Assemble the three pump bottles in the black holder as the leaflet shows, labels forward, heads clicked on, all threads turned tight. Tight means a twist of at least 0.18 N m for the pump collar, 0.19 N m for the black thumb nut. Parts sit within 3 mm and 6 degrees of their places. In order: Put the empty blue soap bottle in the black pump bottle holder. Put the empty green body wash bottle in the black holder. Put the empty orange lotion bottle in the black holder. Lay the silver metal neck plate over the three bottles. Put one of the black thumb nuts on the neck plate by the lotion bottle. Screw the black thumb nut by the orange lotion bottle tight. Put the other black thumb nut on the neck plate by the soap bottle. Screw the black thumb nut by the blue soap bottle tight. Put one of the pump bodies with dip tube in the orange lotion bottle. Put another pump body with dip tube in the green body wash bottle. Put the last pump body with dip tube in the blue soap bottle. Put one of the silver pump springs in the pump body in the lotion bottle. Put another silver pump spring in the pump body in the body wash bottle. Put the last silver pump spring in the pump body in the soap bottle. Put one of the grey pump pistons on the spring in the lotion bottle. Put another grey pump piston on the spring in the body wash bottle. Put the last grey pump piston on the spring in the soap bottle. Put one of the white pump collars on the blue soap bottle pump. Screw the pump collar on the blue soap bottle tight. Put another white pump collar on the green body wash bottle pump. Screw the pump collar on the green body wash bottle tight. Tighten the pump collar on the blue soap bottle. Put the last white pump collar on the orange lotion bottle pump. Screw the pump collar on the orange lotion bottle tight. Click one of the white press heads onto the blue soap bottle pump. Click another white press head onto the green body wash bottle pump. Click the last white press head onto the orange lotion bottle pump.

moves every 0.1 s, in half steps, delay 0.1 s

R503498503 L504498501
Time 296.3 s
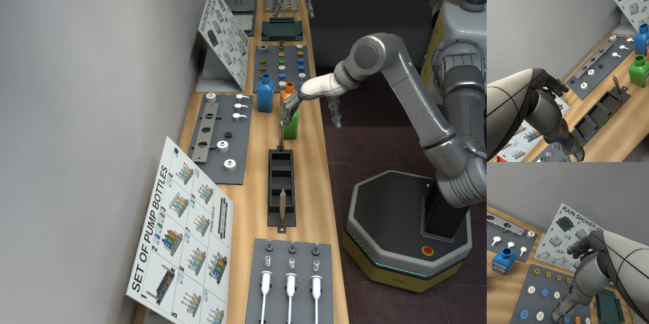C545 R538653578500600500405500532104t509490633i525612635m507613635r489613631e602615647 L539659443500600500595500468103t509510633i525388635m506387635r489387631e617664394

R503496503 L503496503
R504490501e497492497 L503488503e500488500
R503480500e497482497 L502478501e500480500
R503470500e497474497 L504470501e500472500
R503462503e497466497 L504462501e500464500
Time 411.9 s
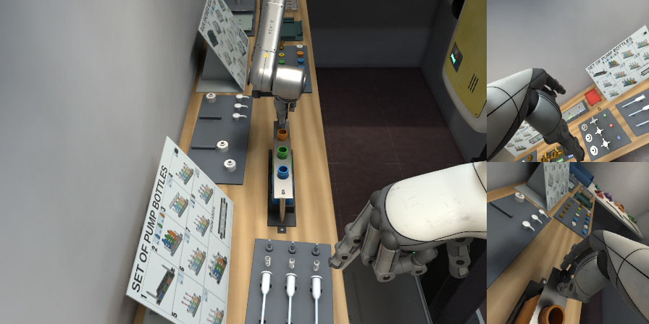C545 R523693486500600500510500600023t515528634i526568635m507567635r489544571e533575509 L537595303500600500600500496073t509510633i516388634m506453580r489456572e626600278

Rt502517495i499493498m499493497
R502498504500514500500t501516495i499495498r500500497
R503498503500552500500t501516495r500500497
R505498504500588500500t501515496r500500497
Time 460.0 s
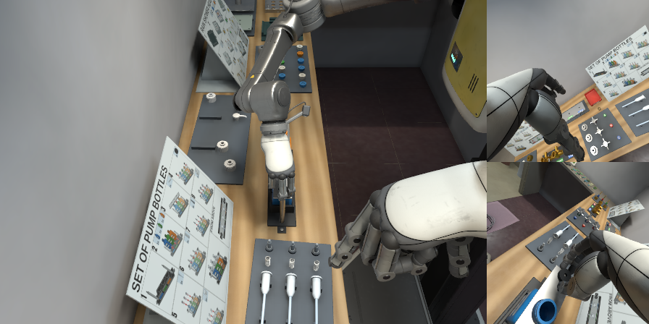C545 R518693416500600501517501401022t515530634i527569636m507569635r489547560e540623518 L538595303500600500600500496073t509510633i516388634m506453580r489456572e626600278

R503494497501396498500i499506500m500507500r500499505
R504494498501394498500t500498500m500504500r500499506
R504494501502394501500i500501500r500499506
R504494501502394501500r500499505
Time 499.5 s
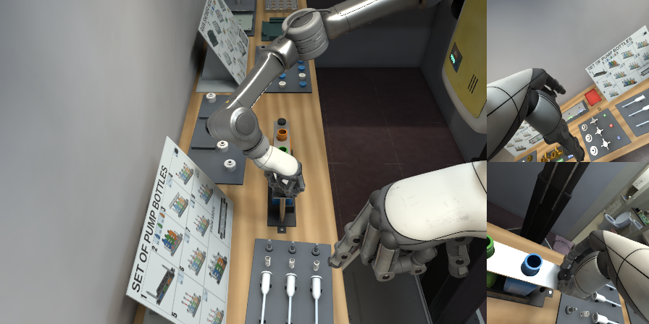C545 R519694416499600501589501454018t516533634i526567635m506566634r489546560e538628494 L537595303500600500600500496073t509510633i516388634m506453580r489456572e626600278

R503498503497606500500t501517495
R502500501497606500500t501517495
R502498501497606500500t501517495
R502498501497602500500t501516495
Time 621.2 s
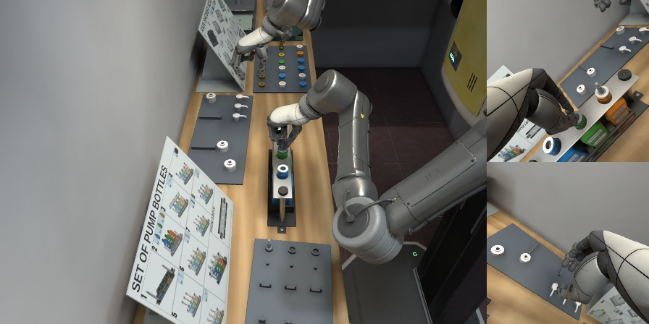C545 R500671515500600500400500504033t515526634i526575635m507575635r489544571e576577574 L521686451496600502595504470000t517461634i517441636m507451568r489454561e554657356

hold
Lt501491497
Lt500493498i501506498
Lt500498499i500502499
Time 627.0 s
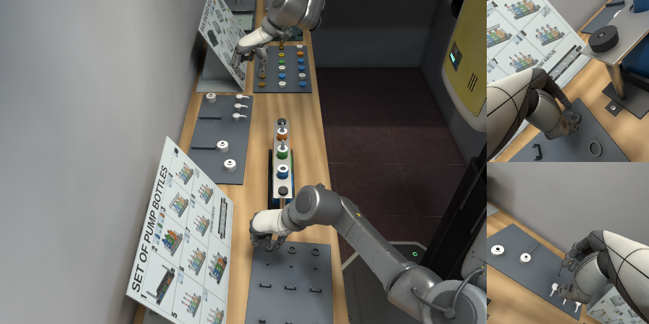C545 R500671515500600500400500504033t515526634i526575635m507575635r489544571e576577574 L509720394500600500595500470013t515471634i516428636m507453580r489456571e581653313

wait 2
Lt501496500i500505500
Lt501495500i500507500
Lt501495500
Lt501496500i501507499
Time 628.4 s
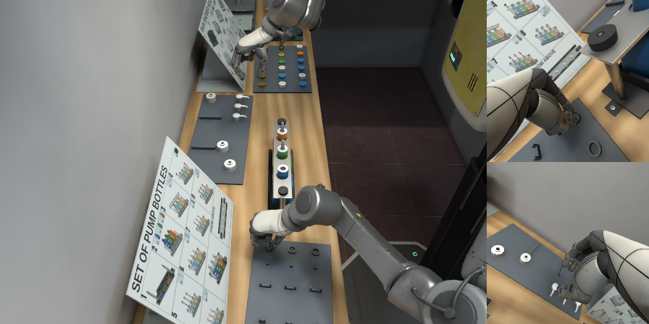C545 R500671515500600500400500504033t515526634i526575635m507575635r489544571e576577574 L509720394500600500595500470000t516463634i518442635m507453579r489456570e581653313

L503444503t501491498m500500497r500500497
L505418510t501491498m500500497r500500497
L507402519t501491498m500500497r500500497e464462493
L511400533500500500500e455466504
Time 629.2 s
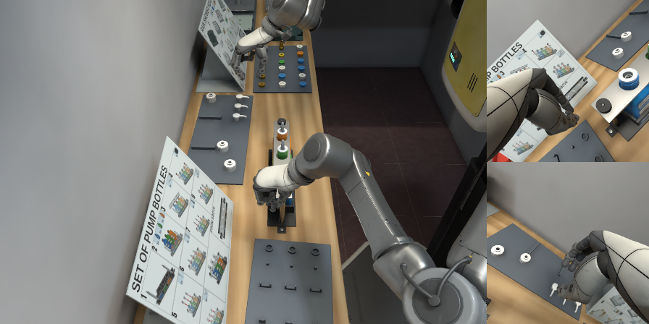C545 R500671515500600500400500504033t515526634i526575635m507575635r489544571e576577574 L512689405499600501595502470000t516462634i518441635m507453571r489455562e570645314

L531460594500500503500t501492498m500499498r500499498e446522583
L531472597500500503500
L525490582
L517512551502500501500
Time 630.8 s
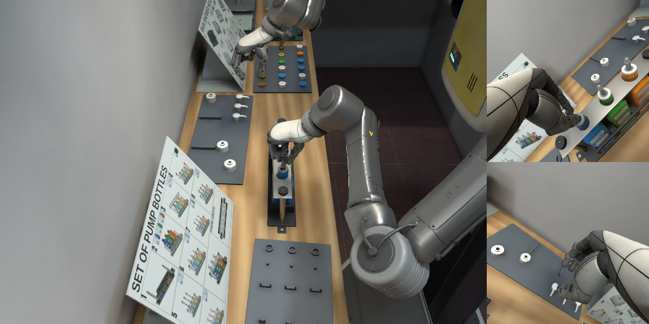C545 R500671515500600500400500504033t515526634i526575635m507575635r489544571e576577574 L520683432496600502595505470000t516462634i518441635m507452568r489454560e558653338

L498512499500500494500
L500516497
L501514496
L503508497
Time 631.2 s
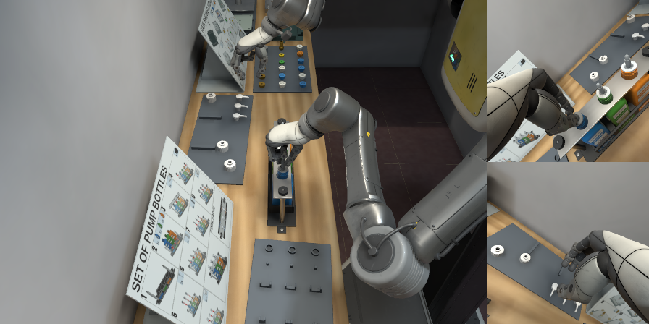C545 R500671516500600500400500504033t515526634i526575635m507575635r489544571e576577574 L519686432498600501595502470000t516462634i518441635m507452568r489454560e559654338

hold
L503500497
hold
Lt501493498i501506498
Lt500498499i500502499
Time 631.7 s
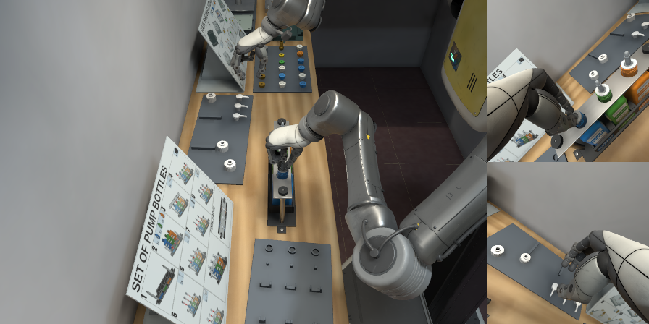C545 R500671515500600500400500504033t515526634i526575635m507575635r489544571e576577574 L519686432498600501595502470000t516462634i518441635m507452568r489454560e559654338

Lt500501500i500499500
hold
Lt500501500i500499500
Lt500501500i500499500
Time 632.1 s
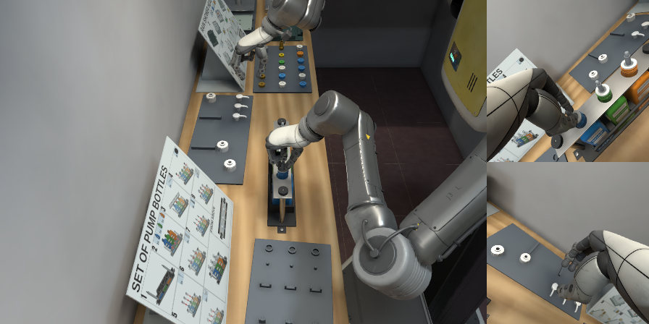C545 R500671515500600500400500504033t515526634i526575635m507575635r489544571e576577574 L519686432498600501595502470001t516464634i517440636m507452568r489454560e559654338

Lt499503500i499497500
Lt499506500i499491500m500500502r500501503
Lt499506500i499491500m500503505r500502506
Lt499504500i499493500m500501507r500503507
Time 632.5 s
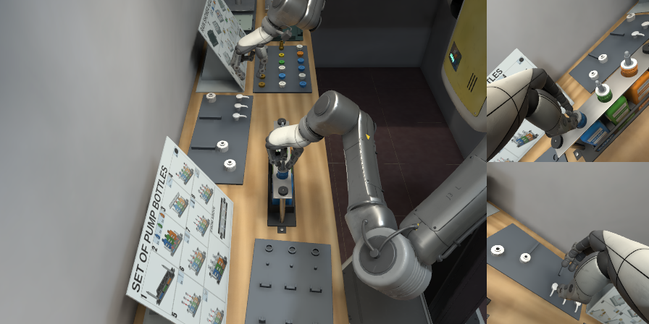C545 R500671515500600500400500504033t515526634i526575635m507575635r489544571e576577574 L519686432498600501595502470006t516467634i517437635m507452569r489454560e559654338

Lt500501500m500500504r500502507
Lt500499500m500500503r500500505
Lm499500502r500499504
hold
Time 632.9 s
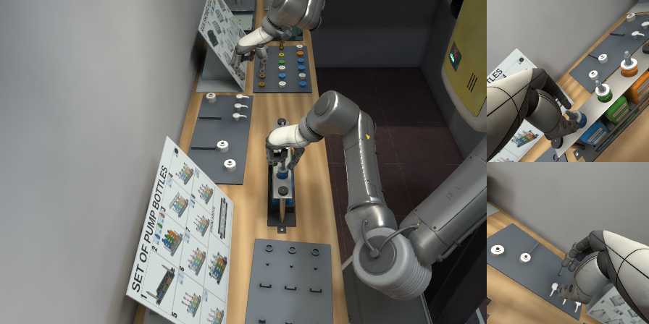C545 R500671515500600500400500504033t515526634i526575635m507575635r489544571e576577574 L519686432498600501595502470012t515470634i516429636m507454575r489457570e559654338

Lm500500502r500500501
Lm500500502
Lm500500502
R501500496t500498500i500503500m499503500 L503496497m500500502
R497510485500496500500t499494500i500507500m499506500 L502482494m500499502
R492524472500490500500t499491500i500509500m500509500 L504468485e489480488
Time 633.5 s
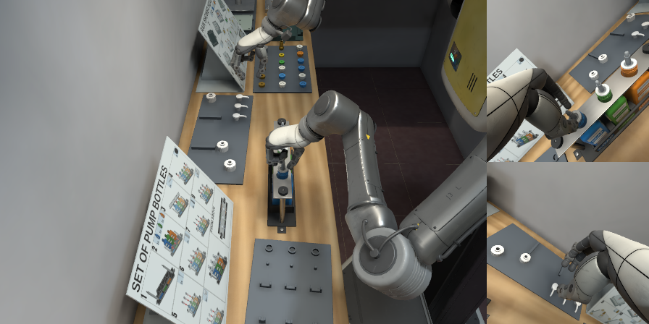C545 R500672515500600500400500504035t514525634i526576635m507577635r489544571e575578573 L519686432498600501595502470011t515469634i516429636m507454578r489456571e559654337

R485544453502484501500 L509464458m500499502
R477560434500480500500 L514468428498500499500
R475566424500476500500m500501500 L516482406
R475566424500476500500e440556450 L519498401e550468406
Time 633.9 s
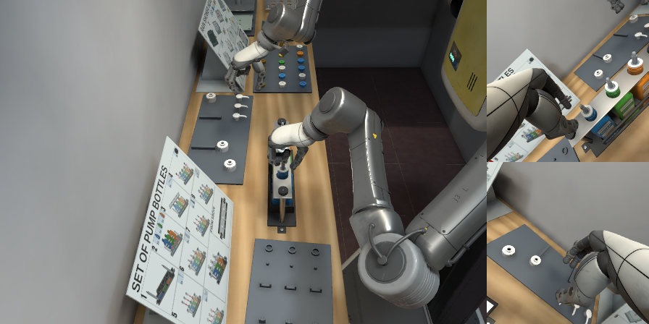C545 R496681506501600500400501493051t513517634i526584635m507584635r489544571e568584569 L521679424498600501595502470012t515469634i516429636m507453580r489456571e560650329

R477568425500476503500e443556447 L520510402
R475570427500476503500e447564442 L519516403
R475570427499476502500e454566443 L519518403500500497500
R473568427499476502500 L518518405
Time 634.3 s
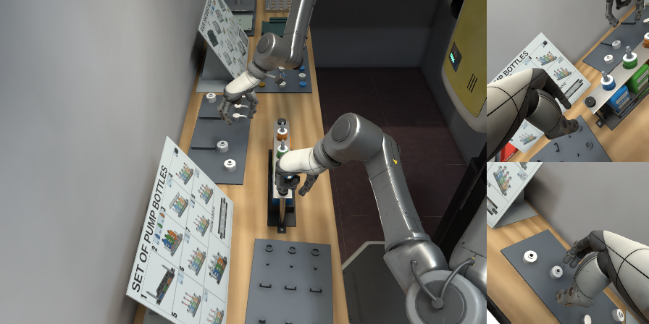C545 R490696490501600501403501475051t513517634i526584635m507585635r489544571e556596558 L524681402498600501595502470012t515469634i516429636m507453580r489456571e574643309

R474570428499476502500 L518520405498500499500
R476564432499478502500 L518518405
R481550448499482502500 L519518406
R489532464499488502500 L520516412
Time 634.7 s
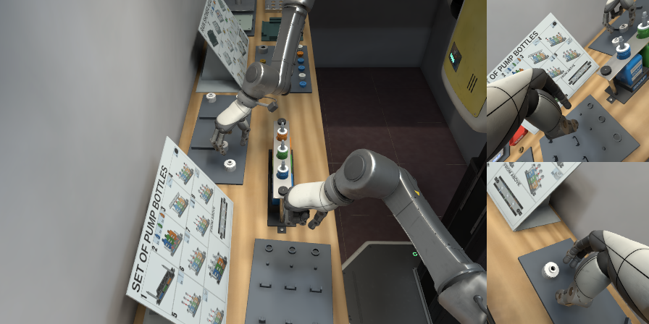C545 R484712474501600500409501458051t513517634i526584635m507585635r489544571e548610544 L528685381500600500595500470012t515469634i516429636m507453580r489456571e591632293

R497516485 L514512434e543444468
L509508458498500499500e521460481
L506502481
R500498503
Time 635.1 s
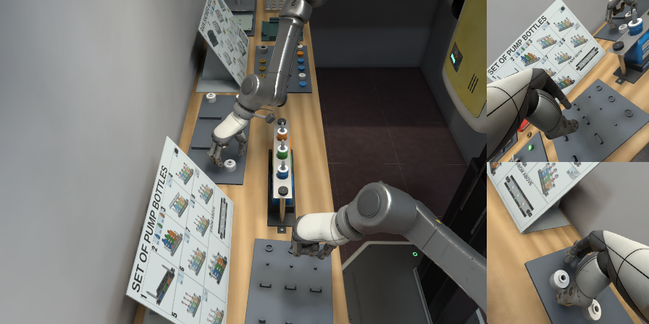C545 R482716469501600500412501453051t513517634i526584635m507585635r489544571e546614540 L531689365500600500595500470012t515469634i516429636m507453580r489456571e602619284

hold
R502498501 L502498501
hold
hold
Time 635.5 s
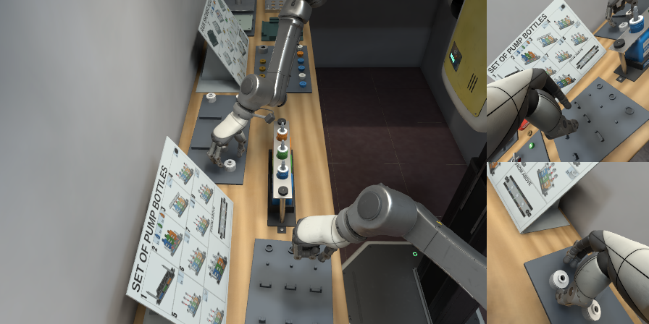C545 R482716469500600500412500453051t513517634i526584635m507585635r489544571e546614540 L531689365500600500595500470012t515469634i516429636m507453580r489456571e603619284

hold
L503496505
hold
hold
hold
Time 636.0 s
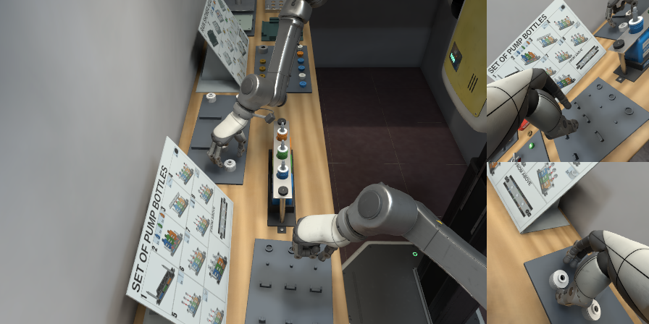C545 R482716469500600500411500453051t513517634i526584635m507585635r489544571e546614540 L531688365500600500595500470012t515469634i516429636m507453580r489456571e602619285

R502510501
R500522503
R500526503
R500524503
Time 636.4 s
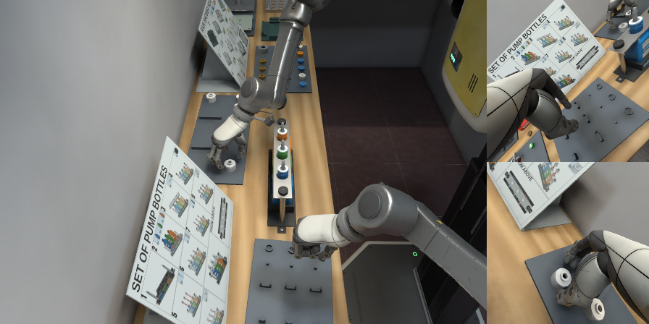C545 R482720470501600500411501454051t513517634i526584635m507585635r489544571e547618539 L531688365500600500595500470012t515469634i516429636m507453580r489456571e602619285

hold
R504504501
hold
hold
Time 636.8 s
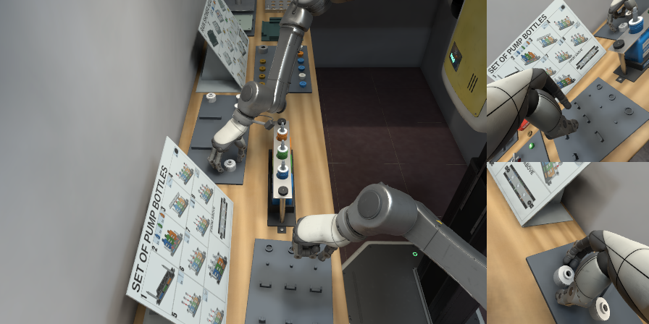C545 R482723469500600500411500453051t513517634i526584635m507585635r489544571e547620539 L531688365500600500595500470012t515469634i516429636m507453580r489456571e602619285

Rt500502500i500499500m500498500
Rt501505500i500495500m500495500
Rt501508500i500492500m500491500
Rt502510500i500489500m500490500
Rt500502500i500499500m500499499
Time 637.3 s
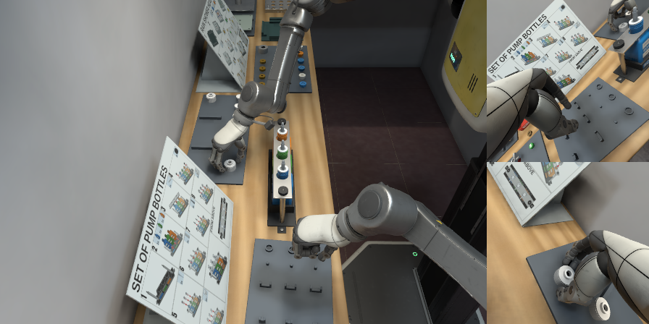C545 R482723469500600500411500453036t514524634i526576635m507576635r489544571e547620539 L531688365500600500595500470012t515469634i516429636m507453580r489456571e602619285

Rt500506499i500498500m500497499r500500498
Rt500497500i500499500m500499500r500500501
Ri500496500m500501500r500500501
Rt500499500i500501500m500501500
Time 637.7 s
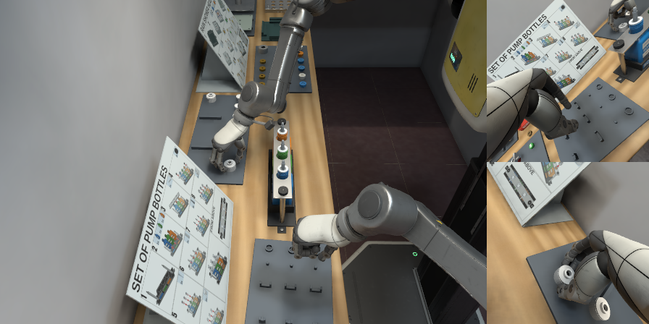C545 R482723469500600500411500453035t514524634i526574635m507575635r489544571e547620539 L531688365500600500595500470012t515469634i516429636m507453580r489456571e602619285

Rt500507499i500499499m500498499r500500499
R502498501t501512498i499497499m500495499r500500497
Rt501513498i499495499m500494499
R502494501t500510498i499495499r500500497
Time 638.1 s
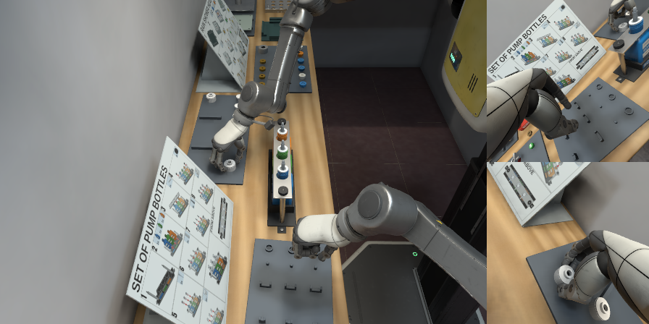C545 R482723469500600500411500453031t515528633i525575635m507575635r489544569e547620539 L531688365500600500595500470012t515469634i516429636m507453580r489456571e602619285

R502480501t500510498i499494499m500494498r500500497e491480498
R506462500t500510498i499493499r500500497e489466501
R519438487500498500500t500510498r500500497e488450505
R532420472500494500500t500511498r500501497e488432508
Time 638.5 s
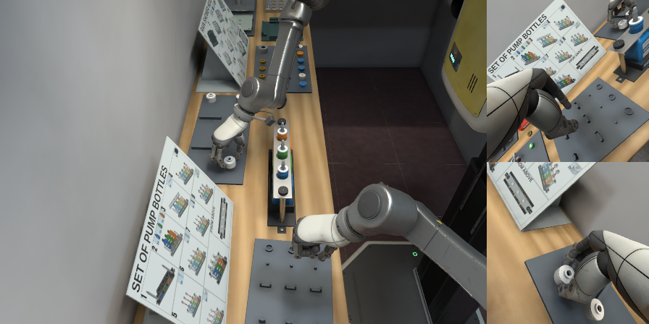C545 R482717469500600500412500453030t515528634i525574635m507574635r489544566e546616539 L531688365500600500595500470012t515469634i516429636m507453580r489456571e602619285

R544418461500492500500t500511498r500501497e486434501
R552422455500490500500t500511498i500495499r500501497e487436497
R555426450501488498500t500511497r500501497e486438491
R557428448501488498500t500511497e486444486
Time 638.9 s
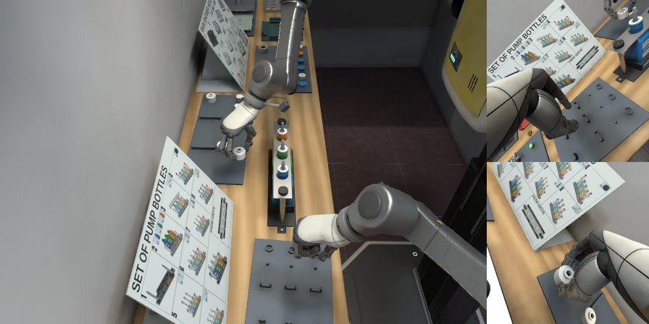C545 R493698458499600500415499447030t515528634i526574635m507574635r489545562e544599541 L531688365500600500595500470012t515469634i516429636m507453580r489456571e602619285

R559430445500488497500t500511497m499495499r500501499e487448484
R561432444500488497500t500511498r500501499e484448479
R563438444501488498500t500511498e484450473
R565442442500488500500t500511498e485458469
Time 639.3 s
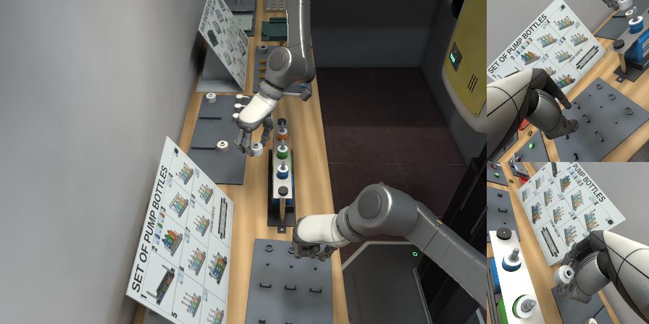C545 R504685448500600500420500441030t515528634i526574635m506574635r489546560e542591539 L531688365500600500595500470012t515469634i516429636m507453580r489456571e602619285

R566450438498488499500t500511498e483464465
R563460441500488497500t500511497e482472459
R549486458501490498500t500511497
R531510476500486500500t500511497
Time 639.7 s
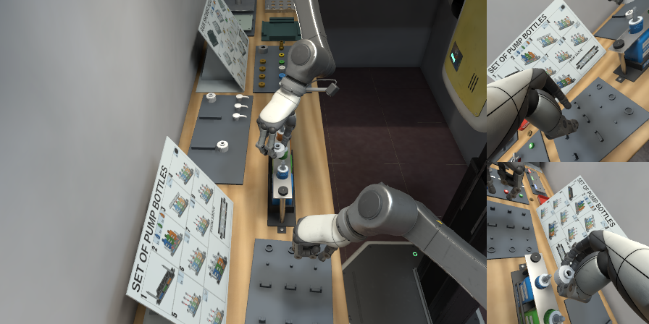C545 R517675434500600500425500434030t515528634i526574635m506574635r489547560e538583531 L531688365500600500595500470012t515469634i516429636m507453580r489456571e602619285

R512512492500452500500t500511498i499494499
R504506501498414499500t499511498e501444490 L502498504
R503498503498396499500t499511498
R502496501498394499500t499511497
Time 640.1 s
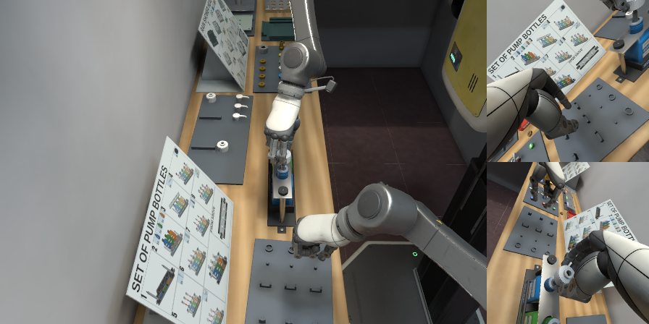C545 R520678432500600501461501408030t515528634i526574635m506574635r489547560e538579528 L531688366500600500595500470012t515469634i516429636m507453580r489456571e602619285

R500494500498394499500t499511497
R499494502500392497500t499511497
R500496503500392497500t499511497e485484388
R502496504501394498500t499511497e484530423
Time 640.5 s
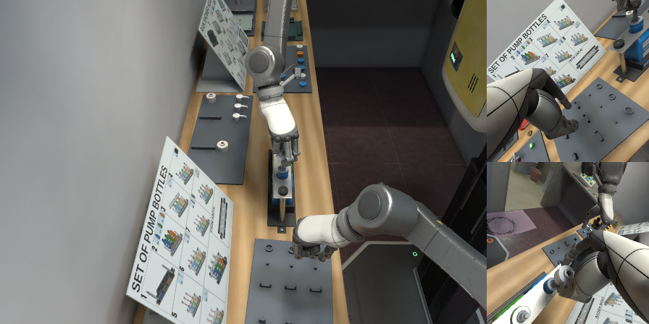C545 R520677432499600500540500408030t515528634i526574635m506574635r489547560e535563508 L531688365500600500595500470012t515469634i516429636m507453580r489456571e602619285

R502498507501392498500t499511497e481564445
R501500508503392497500t499511497e483576446
R502500507504394498500t499511497e488570440
R502500504503394500500t499511498
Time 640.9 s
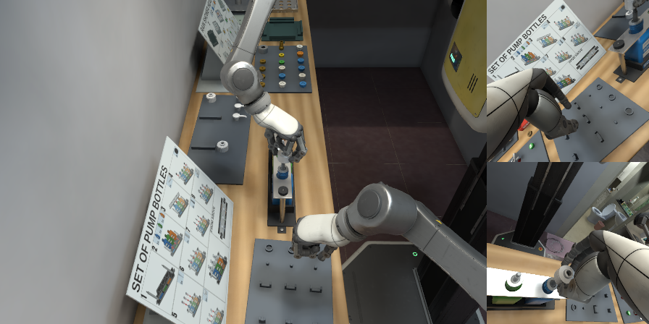C545 R520677432500600499597500475030t515528633i526574635m506574635r489547560e531576493 L531688366500600500595500470012t515469634i516429636m507453580r489456571e602619285

R502500501503394500500t499511498
R503498500503392500500t499511498e506520419
R503498503503392500500t499511497e506524437
R500498506502394501500t498511497
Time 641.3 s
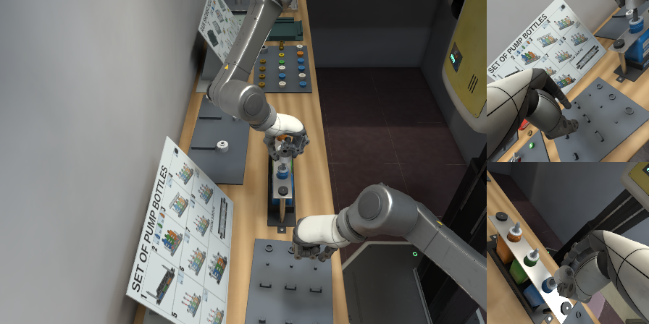C545 R520678432501600499585500553030t515528634i526574635m506574635r489547560e532580478 L531689365500600500595500470012t515469634i516429636m507453580r489456571e602619285

R500498506502394501500t498511497
R502496504503392503500t498511497
R503498503503392503500t498511497
R503496500502400501500t498511497m501495498
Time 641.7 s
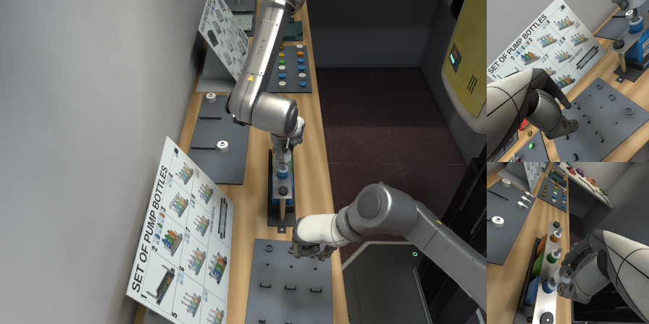C545 R520678433500600499530501595030t515528634i526574635m506574635r489547560e534575470 L531688365500600500595500470012t515469634i516429636m507453580r489456571e602620285

R502496501503438500500t498511498
R502498504503478500500t498511498
Rt498511498
Rt498511498
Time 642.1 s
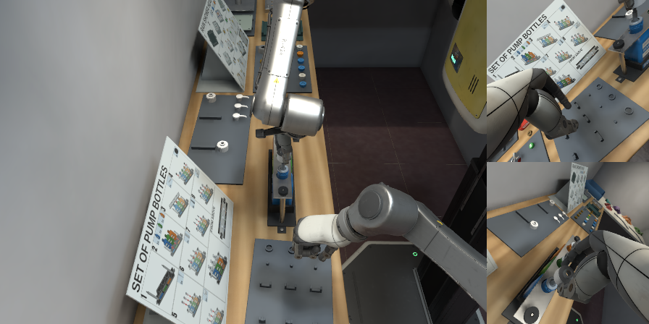C545 R520678433501600501493499600030t515527634i526573635m507574635r489547560e536569466 L531688365500600500595500470012t515469634i516429636m507453580r489456571e602620285

Rt498511497
R503506500499500502500t498511497m499495499
R503518500t498511497
R502526501499500502500t498511498e494532498
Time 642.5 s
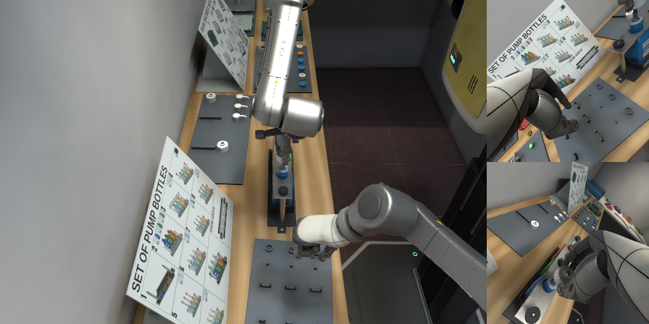C545 R520680432500600500493500600030t515527634i526573635m507574635r489547560e536571465 L531688365500600500595500470012t515469634i516429636m507453580r489456571e602620285

R502530501t498511497e491542508
R502530501t498511497e492542506
R502530504t498511497
R503528503t498511497
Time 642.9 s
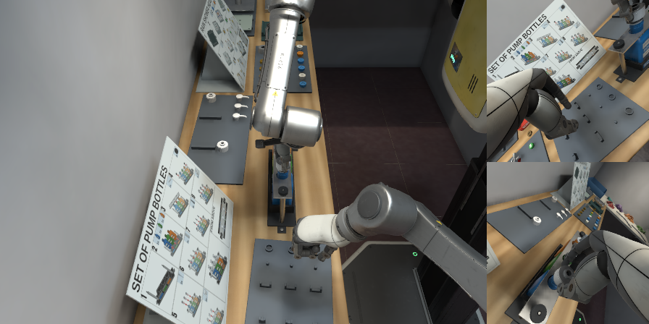C545 R520686432500600500493500600030t515527634i526573635m507574635r489547560e534577466 L531688365500600500595500470012t515469634i516429636m507453580r489456571e602619285

R503522500t498511498
R503512503t498511497
R503504503t498511497
Rt498511497
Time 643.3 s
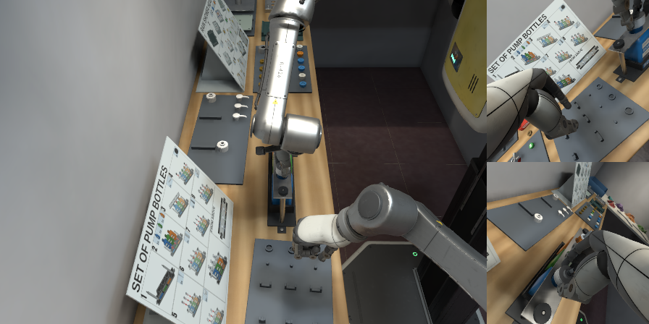C545 R520690432500600500493500600030t515527634i526573635m507574635r489547560e534581466 L531688365500600500595500470012t515469634i516429636m507453580r489456571e602619285

Rt498511498
R503500503500506500500t498513497i499494498
R502500501500544500500t498514497m500494498
R502500501497586500500t498515496i499493498m500493498
R500500503497604500500t498515496
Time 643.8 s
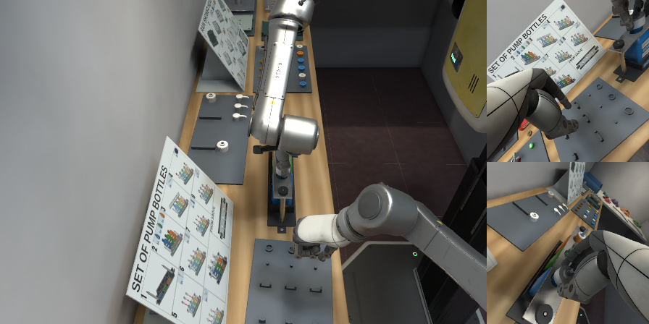C545 R520690432500600500507500600030t515527634i526573635m507573635r489547560e534583466 L531688365500600500595500470012t515469634i516429636m507453580r489456571e602619285

R502500504498608499500t498515496
R502500504498608499500t498515497
R503500503498608499500t498515497e491540558
R503500503499608502500t498515497
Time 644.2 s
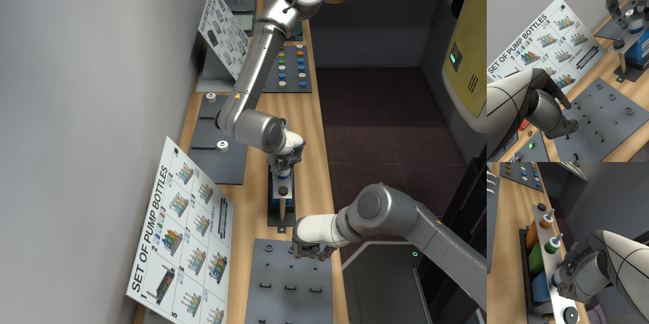C545 R520690432500600500576500565029t515528634i526573635m507573635r489547560e532593476 L531688365500600500595500470012t515469634i516429636m507453580r489456571e602619285

R502500504499608502500t498515496
R502500504497608500500t498515496
R502500504496610499500t498515496
R502500504496610499500t498515496
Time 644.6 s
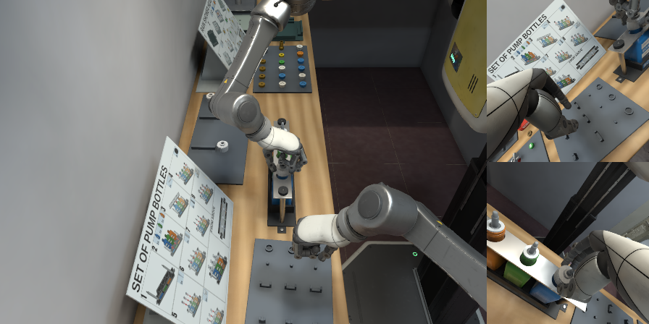C545 R520690432499600501598501480029t515528634i526573635m507573635r489547560e531598500 L531688365500600500595500470012t515469634i516429636m507453580r489456571e602619285

R502500504496608499500t497515496e513496600
R503500503497608500500t497515496
R503500503497610500500t497515496
R503500503497610500500t497515496
